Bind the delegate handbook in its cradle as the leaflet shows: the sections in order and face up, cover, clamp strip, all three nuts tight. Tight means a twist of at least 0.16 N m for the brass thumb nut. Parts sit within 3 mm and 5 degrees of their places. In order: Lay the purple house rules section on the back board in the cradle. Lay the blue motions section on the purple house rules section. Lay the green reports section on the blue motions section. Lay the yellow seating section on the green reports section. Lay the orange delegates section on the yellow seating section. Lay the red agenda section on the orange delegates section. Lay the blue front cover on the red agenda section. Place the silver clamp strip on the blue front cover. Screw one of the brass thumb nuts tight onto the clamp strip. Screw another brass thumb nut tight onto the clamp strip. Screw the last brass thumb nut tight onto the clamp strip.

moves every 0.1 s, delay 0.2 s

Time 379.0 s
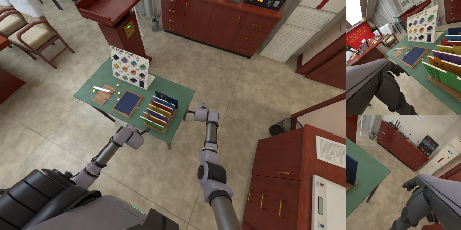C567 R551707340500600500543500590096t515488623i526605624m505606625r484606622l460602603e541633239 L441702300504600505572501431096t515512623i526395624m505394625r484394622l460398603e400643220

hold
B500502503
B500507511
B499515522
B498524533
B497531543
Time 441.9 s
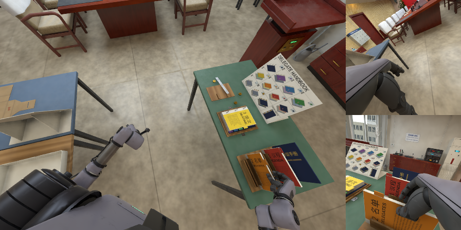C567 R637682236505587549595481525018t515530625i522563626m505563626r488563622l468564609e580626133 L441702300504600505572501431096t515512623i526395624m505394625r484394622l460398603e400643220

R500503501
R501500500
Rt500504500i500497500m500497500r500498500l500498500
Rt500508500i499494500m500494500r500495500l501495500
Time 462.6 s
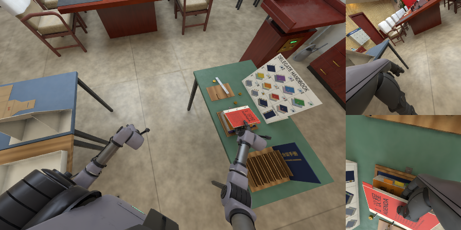C567 R627700316516525596500597475008t515532624i521556625m505554624r489553622l471552609e565642218 L441702300504600505572501431096t515512623i526395624m505394625r484394622l460398603e400643220

R499504498479500505500t500502500m500510501
R497504492480500503500m500510502l499504500
R495503484483500502500
R493501475487500501500m500509503
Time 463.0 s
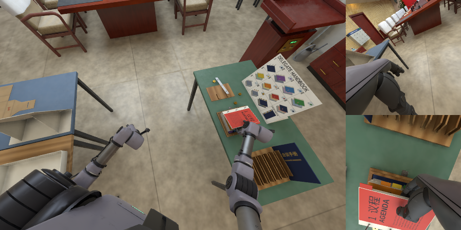C567 R627701316512550586493587451014t515531624i522561625m505560623r488562621l468565609e569636227 L441702300504600505572501431096t515512623i526395624m505394625r484394622l460398603e400643220

R494495472491498499500m500504502l500499500
R503482476493493496500m500497500
R513469483495488491500m500494500r500499500l501497500
R521455486496483487500
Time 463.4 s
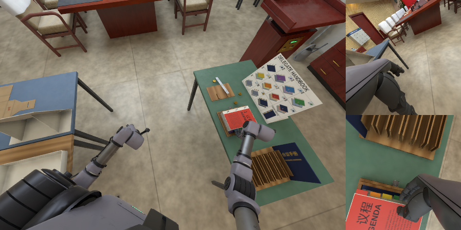C567 R625700306510564577494577437018t515532624i522561625m505568626r488563622l468566609e568637226 L440702300504600505572501431096t515512623i526395624m505394625r484394622l460398603e400643220

R524447485495479485500m500497500
R528445483495477483500l500499500
R531446482495475482500t500499500i500502500m500501499r500501500l500501500
R533454478495475482500m500501500
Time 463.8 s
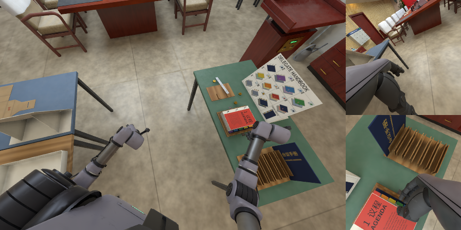C567 R633682299503568573524571434015t515532624i522561625m505562626r488562622l468564609e570639220 L440702300504600505572501431096t515512623i526395624m505394625r484394622l460398603e400643220

R534463475495475482500
R536475472495475482500
R537483469495475481500
R538491466495475481500
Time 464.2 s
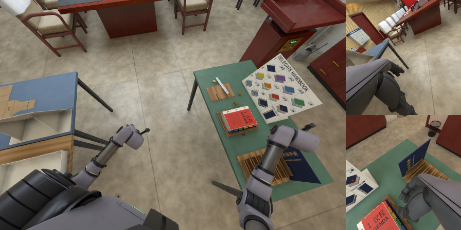C567 R646664289496573568563555445017t515531624i522563625m505563625r488563622l468565609e579639212 L441702300504600505572501431096t515512623i526395624m505394625r484394622l460398603e400643220

R538495465496475482500
R538497465495475482500
R539497464495475482500
R538498464496476482500
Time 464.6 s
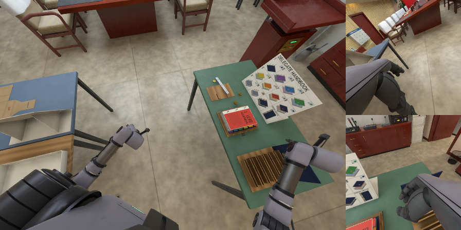C567 R662661275492579560590531470017t515531624i522563625m505563625r488563622l468565609e590637195 L440702300504600505572501431096t515512623i526395624m505394625r484394622l460398603e400643220

R538498464496476482500
R535498467496477483500
R533500469496479485500
R526509473497485488500
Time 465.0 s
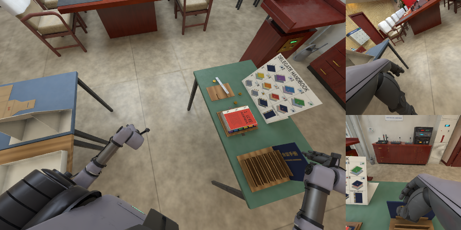C567 R678660260494585552600505503017t515531624i522563625m505563625r488563622l468565609e600629175 L441702300504600505572500431096t515512623i526395624m505394625r484394622l460398603e400643220

R520519477498489492500
R511525483499494496500
R506522489500498498500
R502514495
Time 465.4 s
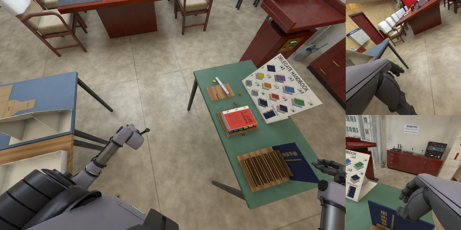C567 R688665250496588547596491525017t515531624i522563625m505563625r488563622l468565609e605622165 L440702300504600505572501431096t515512623i526395624m505394625r484394622l460398603e400643220

hold
hold
hold
hold
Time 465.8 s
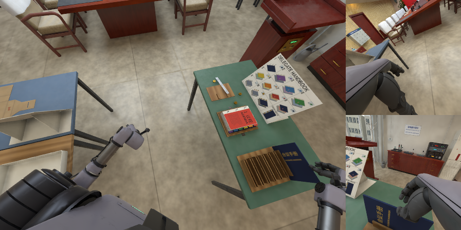C567 R689670248497588547596490525017t515531624i522563625m505563625r488563622l468565609e604623165 L441702300504600505572501431096t515512623i526395624m505394625r484394622l460398603e400643220

R500506502
R500513503
R500519504
R501521504
R501520505
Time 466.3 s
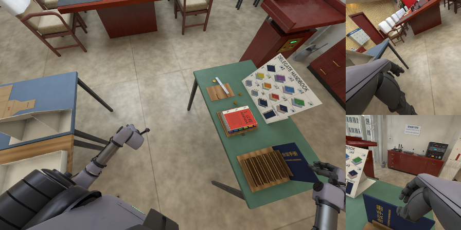C567 R689672248497588547596490525017t515531624i522563625m505563625r488563622l468565609e603625167 L441702300504600505572501431096t515512623i526395624m505394625r484394622l460398603e400643220

R501516504
R501509502
hold
hold
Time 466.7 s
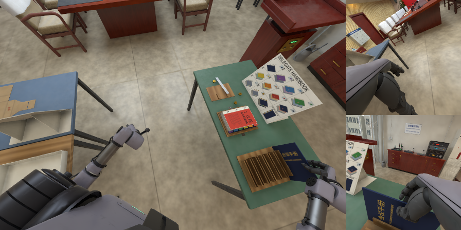C567 R689680250497588547596490525017t515531624i522563625m505563625r488563622l468565609e601628173 L440702300504600505572501431096t515512623i526395624m505394625r484394622l460398603e400643220

Ri500499501m500498500r500498500l500499500
Rt500504501i500496501m500495500r500495500l501496500
Ri499495500m500495500
Rt501499500i499492499m500494500r500495500l501496500
Ri499493499m500494499r500495500l501496500
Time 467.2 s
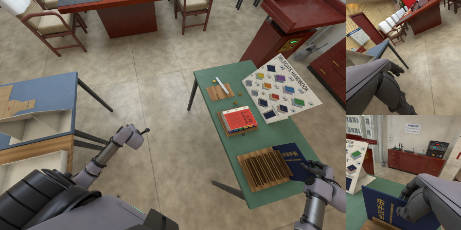C567 R689681250497588547596490525015t514531624i522562626m505561626r488561622l469563609e601629174 L441702300504600505572501431096t515512623i526395624m505394625r484394622l460398603e400643220

Ri499494500m500494500r500495500l501496500
Rt500502500i500498500m500499500r500495500l501495500
Rt501513497i500496498m500498499l501494500
Rt503528490i499488494m500494497r500498500
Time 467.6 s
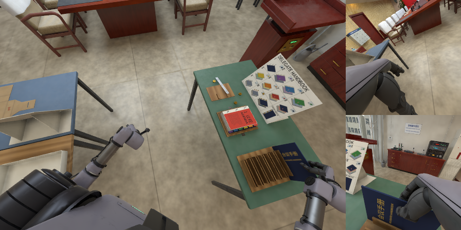C567 R689681250497588547596490525008t515530624i521554626m505553625r489555622l470558609e601629174 L441702300504600505572501431096t515512623i526395624m505394625r484394622l460398603e400643220

Rt505540479i499482490m500490494r500496500l501495500
Rt505540478i498481490m500491495
Ri498480489m500491495
Rr501493496
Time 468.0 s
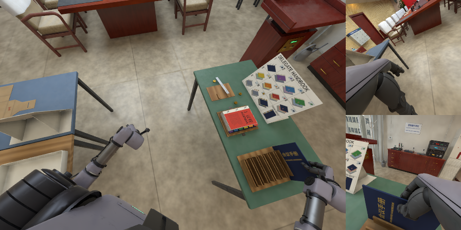C567 R689681250497588547596490525000t515537623i521550624m505550624r489551622l471552609e601629174 L440702300504600505572501431096t515512623i526395624m505394625r484394622l460398603e400643220

Rt506538478r501492496l500499500
Rr501493497
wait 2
R502489502
R502478504500500501500
R500466510501500502500i498479489l500497499
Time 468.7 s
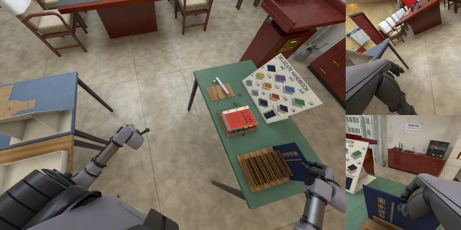C567 R689681250497588547596490525000t515537623i521550624m505550624r489549622l471550610e601629174 L440702300504600505572501431096t515512623i526395624m505394625r484394622l460398603e400643220

R497461518503500503500
R492461531506500503500
R489465544510500504500
R486468552513500504500t506537479i498477487
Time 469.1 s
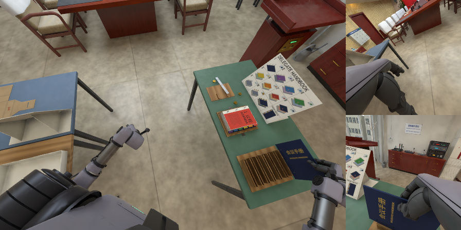C567 R688670254495587548596492525000t515538623i521551625m505550624r489548622l472549609e603626172 L441702300504600505572501431096t515512623i526395624m505394625r484394622l460398603e400643220

R486470553514500504500
R484472554515501505500
R483475553515503507500
R477487545514507512500
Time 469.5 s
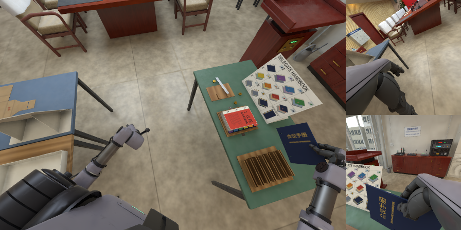C567 R683655274490578562597493524000t515538623i521551625m505550624r489548622l472547609e603627183 L440702300504600505572501431096t515512623i526395624m505394625r484394622l460398603e400643220

R473500535513511517500
R469512525512515521500
R467516521511517523500
R466519519511517524500
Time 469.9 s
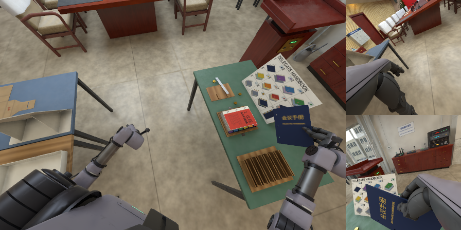C567 R674649294486562577599505514000t515538623i521551625m505550624r489548622l472547609e597631196 L441702300504600505572501431096t515512623i526395624m505394625r484394622l460398603e400643220

R467520519511517524500
R468522517511517524500
R466525516512517525500
R466530513511517525500
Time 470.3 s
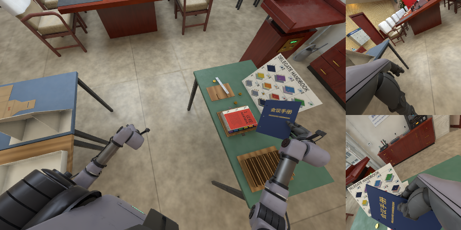C567 R660656302488544589593537494000t515538623i521551625m505550624r489548622l472547609e586638202 L440702300504600505572501431096t515512623i526395624m505394625r484394622l460398603e400643220

R468532511511517524500
R469536509511517525500
R469540507511517525500
R469542505511517524500
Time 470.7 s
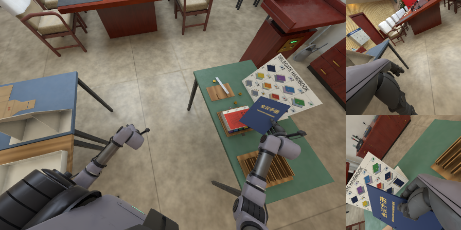C567 R647667308499527596570569482000t515538623i521551625m505550624r489547622l472547609e574644206 L441702300504600505572501431096t515512623i526395624m505394625r484394622l460398603e400643220

R470543503510516523500
R475537502509513520500
R480531502508511517500
R485522501506509512500
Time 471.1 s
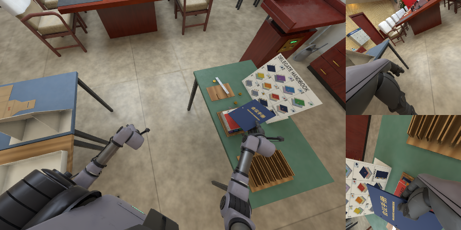C567 R635683311515514598538590481000t515538623i521551625m505550624r489547622l472547609e563647208 L440702300504600505572501431096t515512623i526395624m505394625r484394622l460398603e400643220

R490514501503506508500
R495507500
Rt506537480i498476486m500492496r500496498
hold
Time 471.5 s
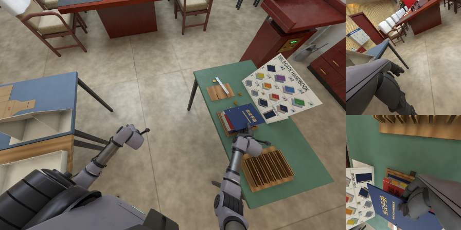C567 R628693311526510596518597485000t515538623i521551625m505550624r489547622l472547609e559648209 L440702300504600505572501431096t515512623i526395624m505394625r484394622l460398603e400643220

hold
R501502502500501500500
R501505504499501500500
R500506505
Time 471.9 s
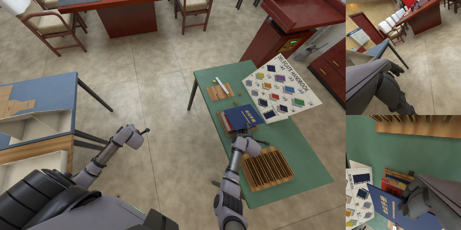C567 R628694311526510596517597485000t516537623i521551624m505550624r489548622l472547609e558648209 L441702300504600505572501431096t515512623i526395624m505394625r484394622l460398603e400643220

R500506503
R500504500
R499502498
R500501498
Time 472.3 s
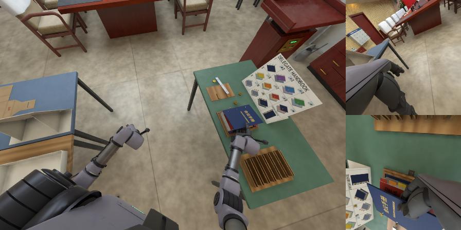C567 R628696313527511596517597484000t516537623i521550624m505549624r489548622l472547609e559647211 L440702300504600505572501431096t515512623i526395624m505394625r484394622l460398603e400643220

R502501498
R503501499
R503501501
R501501501
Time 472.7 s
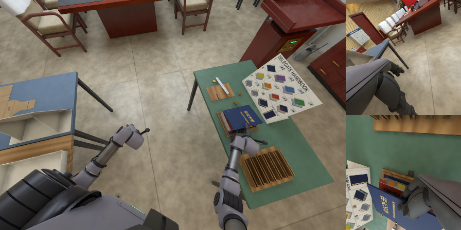C567 R628697312527511596517597484000t516537623i521550624m505549624r489548622l472547609e559647211 L441702300504600505572501431096t515512623i526395624m505394625r484394622l460398603e400643220

R499501501
R497502500
R498502499
R500503498
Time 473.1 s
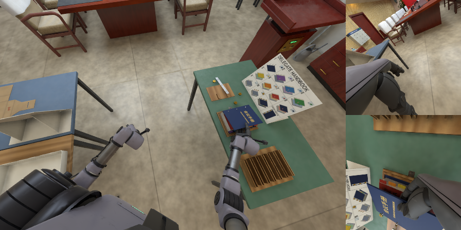C567 R628698313527511596517597484000t516537623i521550624m505549624r489548622l472547609e559647212 L441702300504600505572501431096t515512623i526395624m505394625r484394622l460398603e400643220

R501504499
hold
R501501500
hold
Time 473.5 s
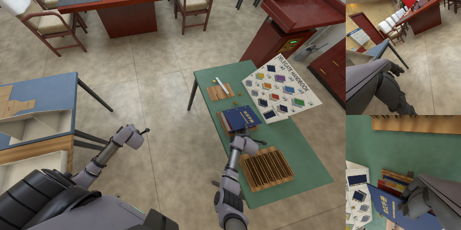C567 R628699312527511596517597484000t516537623i521550624m505549624r489548622l472547609e559647212 L441702300504600505572501431096t515512623i526395624m505394625r484394622l460398603e400643220

hold
R500501500500500499500t504529487i499481490m500495497
R500502499499499500500t501510497i499493497m500498499r500499500
R500502499498498505500t500500499i500501500m500501500r500501500
R501501499496496511500t500500499l500501500
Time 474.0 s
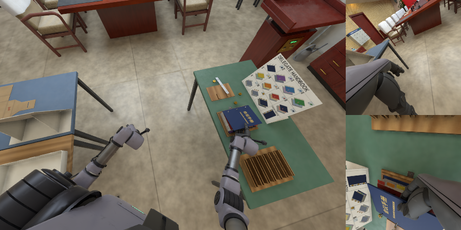C567 R628699312527511596517597484000t516537624i521550624m505549624r489547621l472547609e559647212 L441702300504600505572501431096t515512623i526395624m505394625r484394622l460398603e400643220

R501500500495495514500i500501500m500502500r500502500l500502500
R500499500494494514500t500501499i500502500
R500499500490496511500t500499500i500503500m500504500r500503499
R500498500485498509500t500496500i501508500m500511501r499509500l499506500
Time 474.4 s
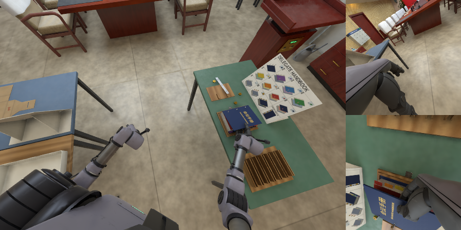C567 R628700312521519596506598479002t515534624i521551624m505550624r489549622l472548609e563645213 L441702300504600505572501431096t515512623i526395624m505394625r484394622l460398603e400643220

R500498500481499506500t500496501i501508501m500513502r499510499l498510500
R499498499478500504500m500514502r499509500l497512500
R498498494480500503500t500501501i500503501m500510502l498509499
R496498487484500502500m500507501l498508499
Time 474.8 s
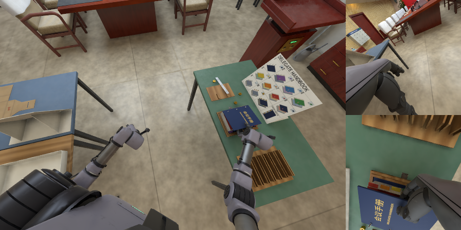C567 R628700312514540591494592461013t515531624i521558625m505558624r488557621l470556609e568641219 L441702300504600505572501431096t515512623i526395624m505394625r484394622l460398603e400643220

R493498478488499501500m500502501l499506499
R491497474490498500500m500496500
R493492478491494496500m500494500l500499500
R496487484491489492500l501496501
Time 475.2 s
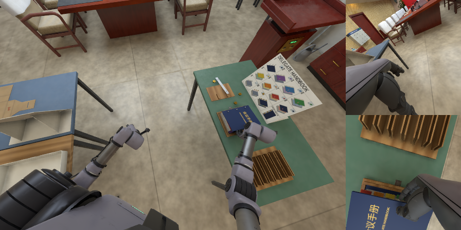C567 R626700306512560579492580440018t515531625i522561625m505568625r488562621l468568608e568638224 L441702300504600505572501431096t515512623i526395624m505394625r484394622l460398603e400643220

R496482488491483489500l501495501
R496478488489480486500l501496501
R496476487488478484500
R495475488488476484500
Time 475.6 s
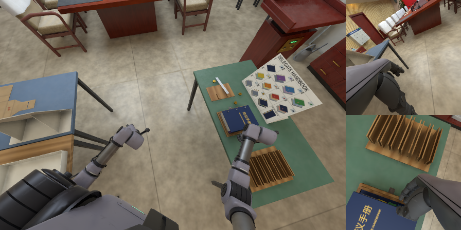C567 R624695298507569572509571430015t515531625i522561625m505562625r488562621l468565609e565642219 L441702300504600505572501431096t515512623i526395624m505394625r484394622l460398603e400643220

R495475488488476484500
R495474488488476483500
R494474487487476483500
R494475487487476483500
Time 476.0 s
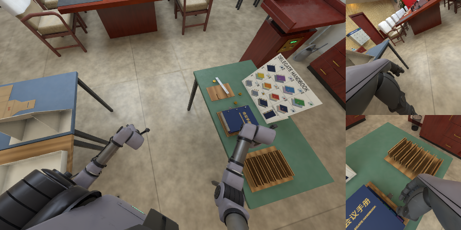C567 R622686292502580560547553429015t515531625i522561625m505562625r488562621l469563610e558645217 L441702300504600505572501431096t515512623i526395624m505394625r484394622l460398603e400643220

R494475487488476484500
R494475488488476484500
R494476488488476484500
R493476488488476483500
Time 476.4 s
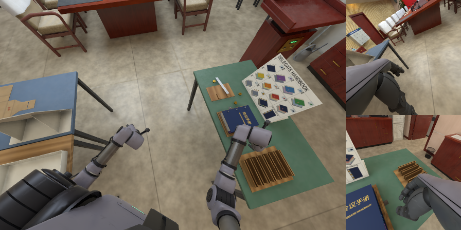C567 R620675286504589546579526444015t515531625i522561625m505562625r488562621l469563610e550647214 L441702300504600505572501431096t515512623i526395624m505394625r484394622l460398603e400643220

R493475487488476483500
R493476487488476484500
R494476487488476484500
R494476487488476483500
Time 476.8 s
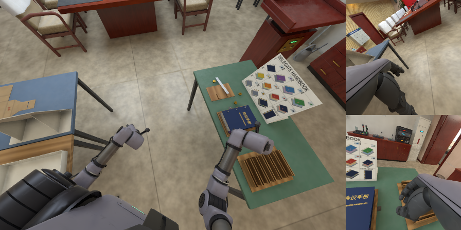C567 R617665280512594532596497472015t515531625i522561625m505562625r488562621l469563610e542650209 L441702300504600505572501431096t515512623i526395624m505394625r484394622l460398603e400643220

R493476487488476483500
R493477488489477484500
R494481489491481487500
R496484491492484489500
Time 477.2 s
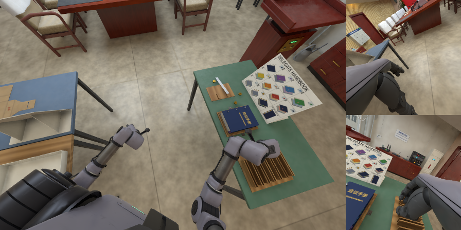C567 R615655274525594521596473508015t515531625i522561625m505562625r488562621l469563610e535651203 L441702300504600505572501431096t515512623i526395624m505394625r484394622l460398603e400643220

R497488493494488492500
R498492496496492495500
R499497498499496498500
hold
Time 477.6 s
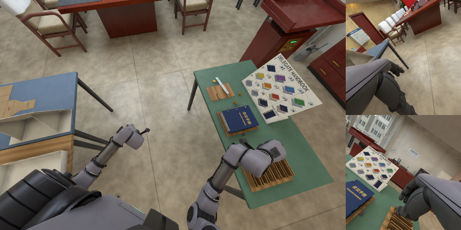C567 R613648270536592517585460534015t515531625i522561625m505562625r488562621l469563610e531652198 L441702300504600505572501431096t515512623i526395624m505394625r484394622l460398603e400643220

R500500500500500500500
hold
hold
L500499503501500500500
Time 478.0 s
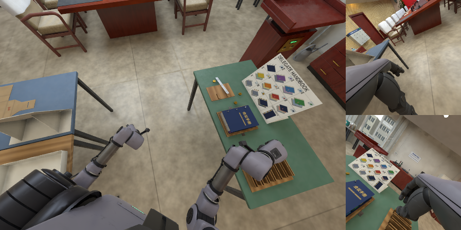C567 R613647269537591517583459538015t515531625i522561625m505562625r488562621l469563610e530652197 L441702300504600505572501431096t515512623i526395624m505394625r484394622l460398603e400643220

L500496509505500500500
L499492519510500500500
L499486529516500499500
L500479538522500499500
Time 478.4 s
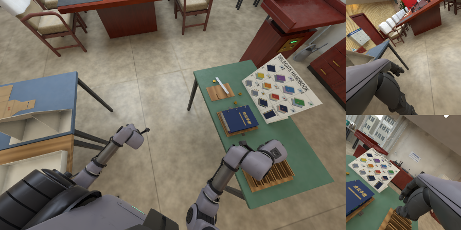C567 R613647269537591517583459538015t515531625i522561625m505562625r488562621l469563610e530652197 L440701302504600508572503431096t515512623i526395624m505394625r484394622l460398603e400643220

L501471545526502498500
L504462550530504497500
L507451554535507497500
L513442552538510497500
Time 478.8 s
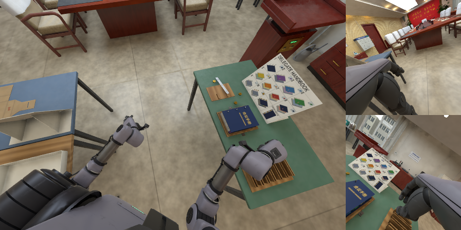C567 R613647269537591517583459538015t515531625i522561625m505562625r488562621l469563610e530652197 L440693317506594535572521433096t515512623i526395624m505394625r484394622l460398603e400644222

L519434548539514496500
L526430539538519496500
L533427530537523498500
L540429519534528500500
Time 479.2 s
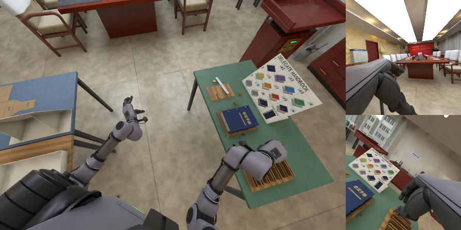C567 R613647269537591517583459538015t515531625i522561625m505562625r488562621l469563610e530652197 L446669340518564574564550442096t515512623i526395624m505394625r484394622l460398603e399644227

L545436508530532503500
L548446498525535507500
L548460490518535512500
L544476486512533517500
